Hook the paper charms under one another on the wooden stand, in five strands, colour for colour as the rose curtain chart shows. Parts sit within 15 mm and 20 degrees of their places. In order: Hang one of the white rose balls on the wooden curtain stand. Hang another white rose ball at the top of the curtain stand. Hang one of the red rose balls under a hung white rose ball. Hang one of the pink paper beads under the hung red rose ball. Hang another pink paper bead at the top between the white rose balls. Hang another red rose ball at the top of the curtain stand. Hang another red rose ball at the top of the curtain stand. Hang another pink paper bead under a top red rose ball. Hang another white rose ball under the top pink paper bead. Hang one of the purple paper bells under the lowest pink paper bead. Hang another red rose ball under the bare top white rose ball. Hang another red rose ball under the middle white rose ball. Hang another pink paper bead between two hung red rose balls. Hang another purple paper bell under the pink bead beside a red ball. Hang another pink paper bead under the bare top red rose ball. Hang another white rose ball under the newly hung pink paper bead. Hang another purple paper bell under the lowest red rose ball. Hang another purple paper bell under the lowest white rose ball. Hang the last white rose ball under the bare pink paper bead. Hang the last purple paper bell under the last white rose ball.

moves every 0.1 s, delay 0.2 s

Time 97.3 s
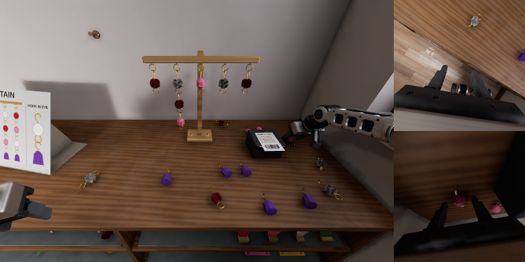C535 R610616391496587550400500493056e609545295 L417584286489594533594500533056e375547216 E481535

hold
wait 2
R500500500500500500466
hold
hold
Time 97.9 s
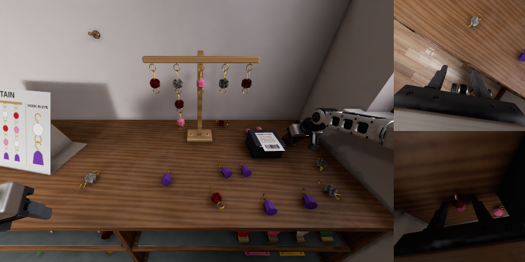C535 R610617391496587550400500493056e609546296 L417584286489594533594500533056e375547216 E481535

hold
R500492500
R500478499
R494466494499495500500
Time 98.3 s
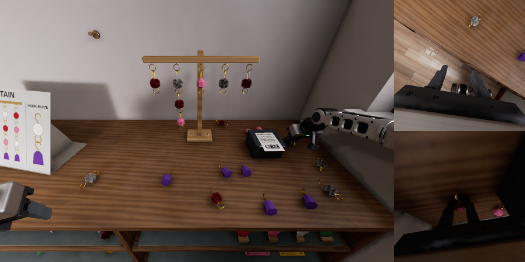C535 R610617391496587550400500493025e609545295 L417584286489594533594500533056e375547216 E481535

R482458486497485499500
R472455478495476499500
R465456471493469498500
R461458467493465497500
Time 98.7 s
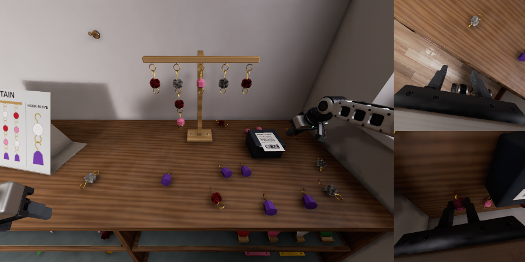C535 R605601387490588546402501478025e615540289 L417584286489594533594500533056e375547216 E481535

R461458465493464497500
R462458465493464496500
R461458465494463495500
R461458465495463494500e494490509 Le500501500
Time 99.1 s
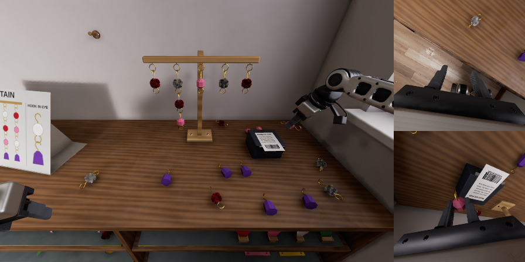C535 R589582372475593528426501432025e617536286 L417584286489594533594500533056e375547216 E481535

R461459466496463493500e491488512
R460462469496463491500
R456467473497463488500
R452473479499463486500
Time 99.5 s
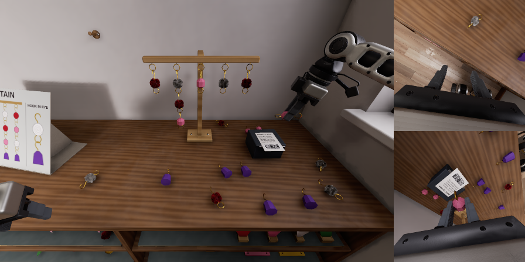C535 R572563357475597508473501404025e613531292 L417584286489594533594500533056e375547216 E481535

R450480485501464484500
R447489493504466482500e461475530
R444497501507468480500e456465525
R443503507511470480500e451461520
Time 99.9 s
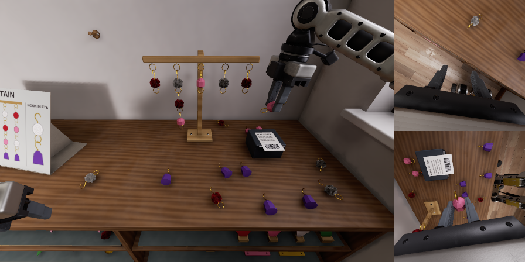C535 R551552349497600500529501404025e598524305 L417584286489594533594500533056e375547216 E481535

R443509513514472481500e448470518
R443512516516474482500e445482517
R441514518518475483500e444493515
R439514519520474486500e446498511
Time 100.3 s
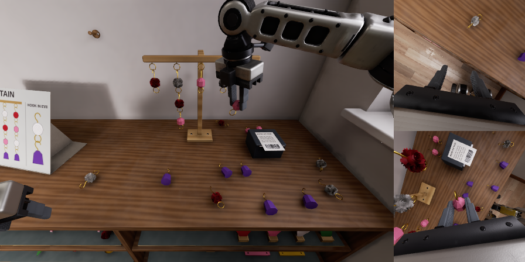C535 R526555353524595522568500427025e575511314 L417584286489594533594500533056e375547216 E481535

R438513519521474488500e449499506
R438512519522474490500
R436512518523474492500
R439511517522476495500
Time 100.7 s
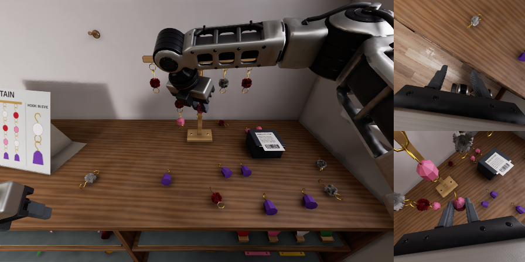C535 R499560361528576559591499458025e552510317 L417584286489594533594500533056e375547216 E481535

R445509514520478498500
R457507510516483499500
R471505507510488500500
R484503504506493501500
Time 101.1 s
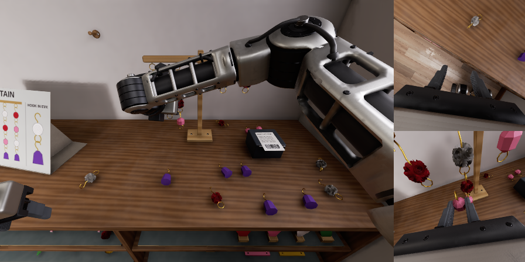C535 R473564367508551586600499492025e537514316 L417584286489594533594500533056e375547216 E481535

R495502502
hold
hold
hold
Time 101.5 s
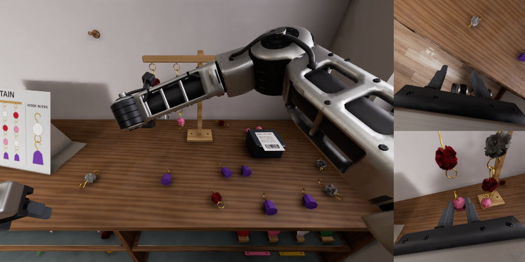C535 R467565369500544590600500500025e535516316 L417584286489594533594500533056e375547216 E481535

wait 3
R500500509
R500499517
R500499521500500501500
R500499522
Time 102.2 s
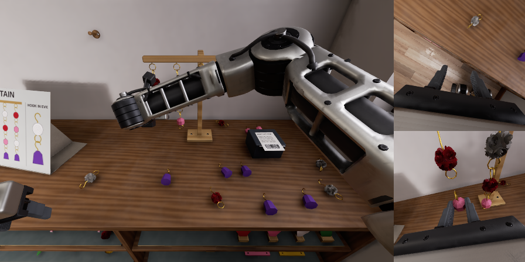C535 R467565371500544590600500500025e535516316 L417584286489594533594500533056e375547216 E481535

R500494518
R500489512
R500486506
R500487501
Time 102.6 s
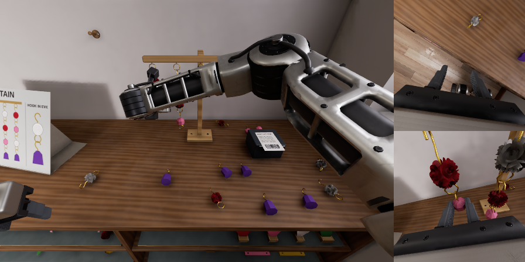C535 R467564379500544590600501500025e535518317 L417584286489594533594500533056e375547216 E481535

R500492496
R500498493
R500503492
R500506492
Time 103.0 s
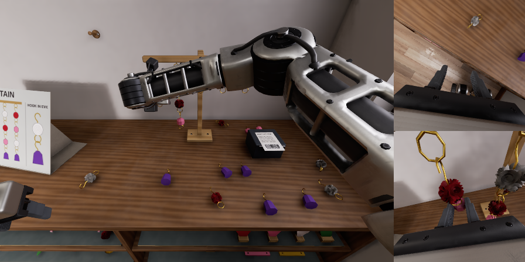C535 R467559380500544590600501500025e536516316 L417584286489594533594500533056e375547216 E481535

R500507494
R500507497
hold
hold
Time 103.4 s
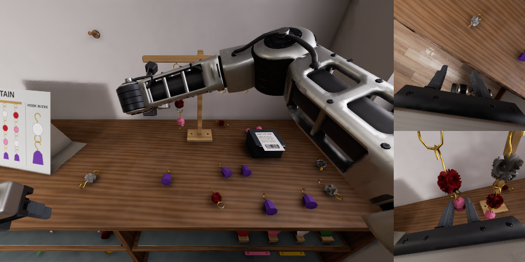C535 R467561377500544590600501500025e536516317 L417584286489594533594500533056e375547216 E481535

hold
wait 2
R500500500500500500530
hold
hold
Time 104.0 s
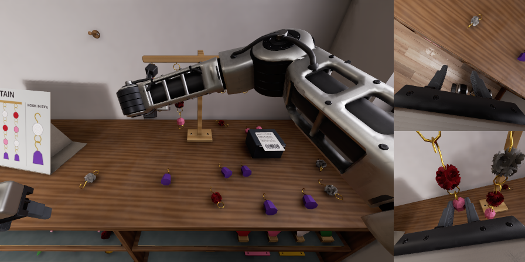C535 R467562377500544590600501500028e536517317 L417584286489594533594500533056e375547216 E481535

hold
R500497494
R500491482
R505487471499503500500
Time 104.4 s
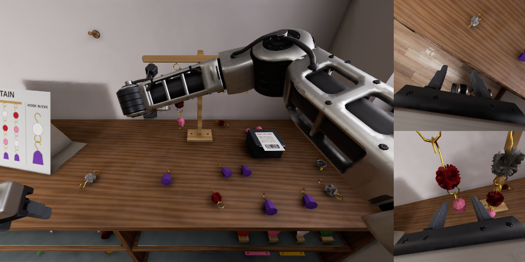C535 R467562377500544590600501500055e536516316 L417584286489594533594500533056e375547216 E481535

R515487465497509500500
R530495470494518501500
R546506481490528502500e504497500
R557513488488535503500e507501502
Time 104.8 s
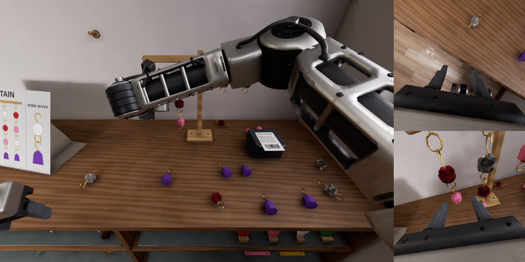C535 R472557364508546588600501491055e538512316 L417584286489594533594500533056e375547216 E481535

R559514489488537505500e509493499
R558514487488537506500e511484496
R558513486490538508500e518487498
R557514486491538509500e524492500
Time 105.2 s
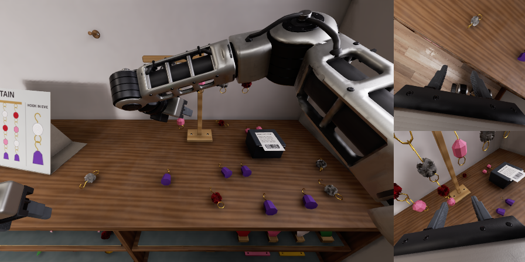C535 R493561358540560569586501449055e540510315 L417584286489594533594500533056e375547216 E481535

R555514486492538510500e532498501
R553513486494538512500e540506503
R552513487496537512500e547509501
R551513487498537512500e550509497
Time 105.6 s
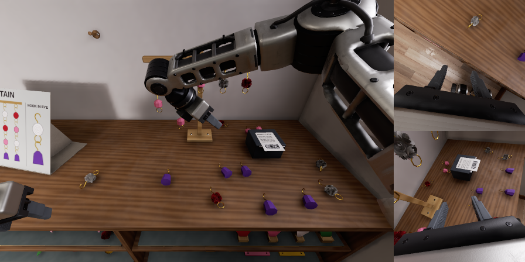C535 R518567352560574531545501411055e551506315 L417584286489594533594500533056e375547216 E481535

R550513487499537512500e553510492
R549513489501536512500
R548513490503536512500
R547513491505536512500
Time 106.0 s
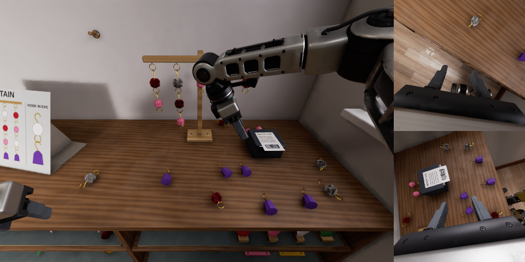C535 R543574346549587492482501402055e580512312 L417584286489594533594500533056e375547216 E481535

R547514493506536511500
R547515497508536509500
R548517500509536508500
R548519502510536507500
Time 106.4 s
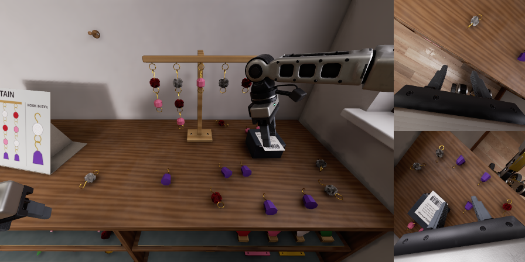C535 R562579342526594479438500422055e598518304 L417584286489594533594500533056e375547216 E481535

R549520506511536505500
R550522509512536503500
R550524511512536502500
R551525513512535500500
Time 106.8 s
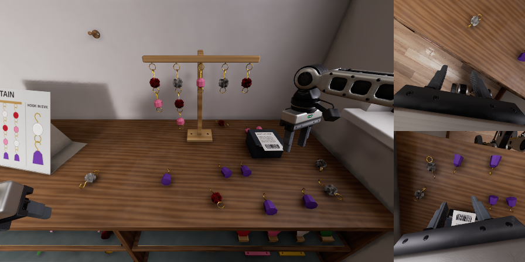C535 R586589344503599488403500474055e617531285 L417584286489594533594500533056e375547216 E481535

R552525515513535498500
R549524515512533497500
R543522513510529496500
R533517510507522496500
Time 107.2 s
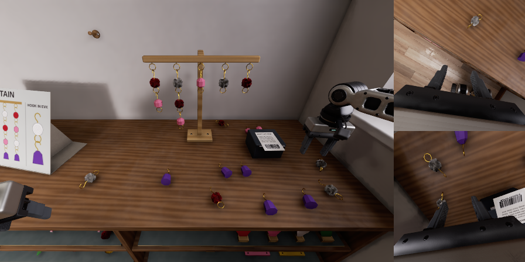C535 R606598349501600504403500523055e622536277 L417584286489594533594500533056e375547216 E481535

R522510507505515497500
R512505504503508498500
hold
hold
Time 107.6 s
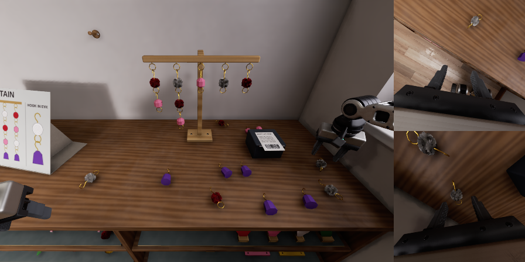C535 R622606354509599514417500556055e622537276 L417584286489594533594500533056e375547216 E481535

hold
hold
hold
R497511496500499500500
R496521493500498500500
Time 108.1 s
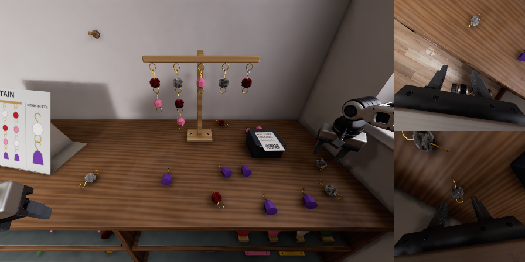C535 R622606354510599514418500557055e622537276 L417584286489594533594500533056e375547216 E481535

R498524495
R500522499
R501513501
hold
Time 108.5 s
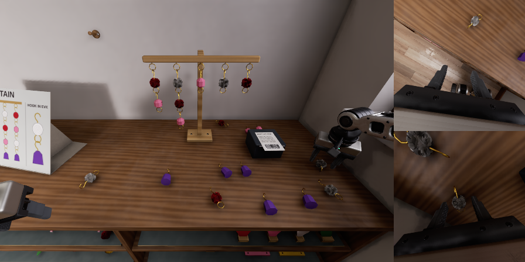C535 R621616352510599514417500556055e622538277 L417584286489594533594500533056e375547216 E481535

R500500500
hold
hold
R500500500500500500472
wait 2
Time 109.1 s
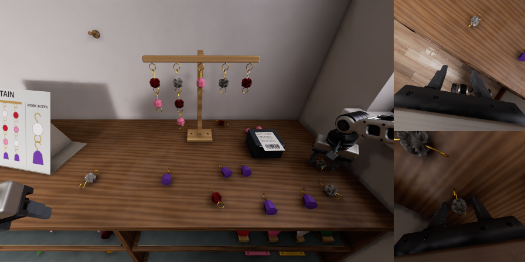C535 R622617352510599514417500556047e622538277 L417584286489594533594500533056e375547216 E481535

hold
R499493499500499500500
R497482498500496500500
R491477496498488501500
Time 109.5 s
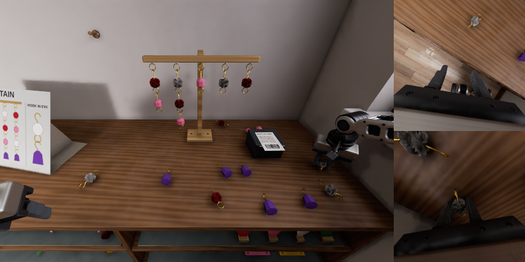C535 R621616352510599514417500555031e622538276 L417584286489594533594500533056e375547216 E481535

R484481494496477502500
R479487492494468502500
R478490491493464501500
R478490491493463501500
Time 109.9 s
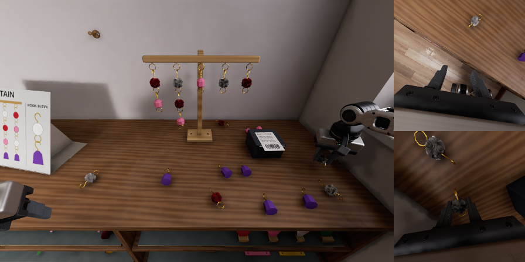C535 R616608350504599512405500532031e623538274 L417584286489594533594500533056e375547216 E481535

R478490491493463500500
R477490491493464499500
R476490493493464498500
R475490494492463496500
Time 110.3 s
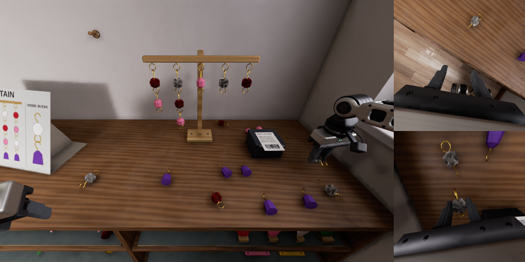C535 R606604346500600503403500476031e623537275 L417584286489594533594500533056e375547216 E481535

R474489496491464494500
R472488498491465492500
R469487501492465490500e482487528
R467487504492466487500
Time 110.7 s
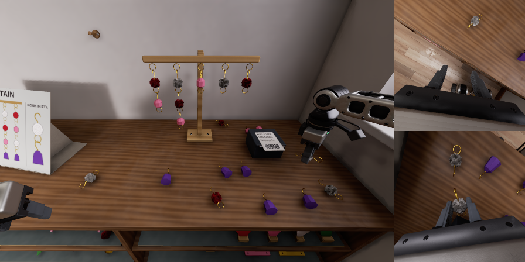C535 R595599344509599492431500428031e620535281 L417584286489594533594500533056e375547216 E481535

R465485507494467485500
R462486509495467484500
R461485512497467483500
R460484514500468481500
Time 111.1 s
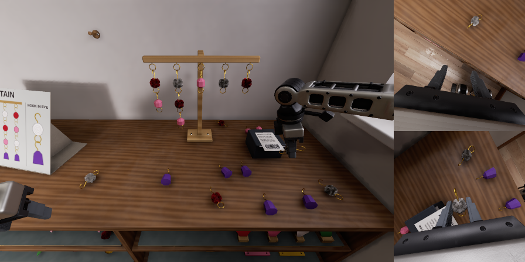C535 R578592346537593494483500401031e606528299 L417584286489594533594500533056e375547216 E481535

R458484515502468481500e460485527
R457483515504468482500e461484522
R457483516507468483500e461486518
R456483517509468484500
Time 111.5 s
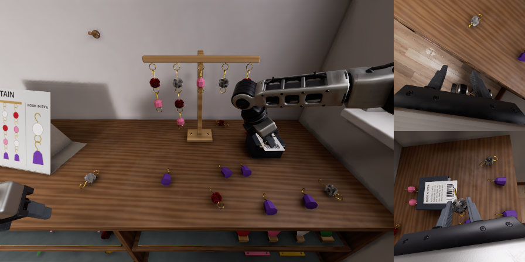C535 R559585353559578521533500406031e589522311 L417584286489594533594500533056e375547216 E481535

R454482518511468485500
R452482517512468486500
R451483517514468488500
R450482517516468490500
